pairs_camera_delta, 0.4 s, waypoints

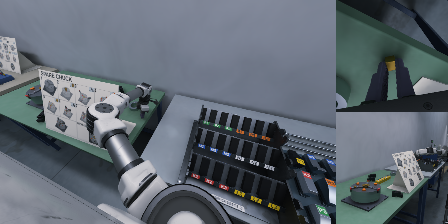R -188 30 822, -24 76 61, 36 65 -67, 13. Base. Camera 614, 0 -72 -70

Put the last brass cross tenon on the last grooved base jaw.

position x=+2 y=-50 z=-37 rotation rx=+0.1 ry=+1.1 rz=+1.1 grip=-13 | base forward=+0 left=+0 turn_left=+0.0
